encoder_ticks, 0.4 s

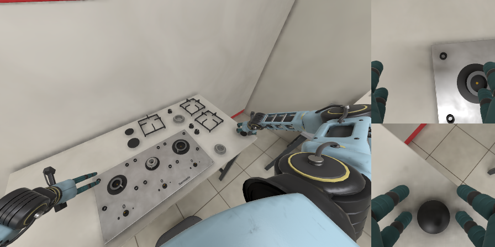R joints 58 88 -103 82 -123 27 -22, 391 -640 28, 35 -33 -88, -69 -72 0, 54, tips 19 -35 131, 19 35 131, -19 36 131, -19 -35 131. L joints 16 66 -37 127 -143 70 -38, 461 269 135, 50 0 -87, 0 -100 0, 112, tips 19 66 131, 19 -66 131, -19 -66 131, -19 66 131. Torso joints 831. Base. Camera 122 -40 671, 59 -33 -74, -48 -87 0
2707,3045,880,2983,653,2354,1797,54,19,-35,131,19,35,131,-19,36,131,-19,-35,131,2225,2798,1632,3492,418,2842,1619,112,19,66,131,19,-66,131,-19,-66,131,-19,66,131,831,0,0,2048

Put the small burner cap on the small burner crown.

2698,3032,876,2969,643,2343,1812,56,19,-36,131,19,36,131,-19,36,131,-19,-36,131,2227,2796,1631,3491,418,2844,1619,112,19,66,131,19,-66,131,-19,-66,131,-19,66,131,831,0,0,2048
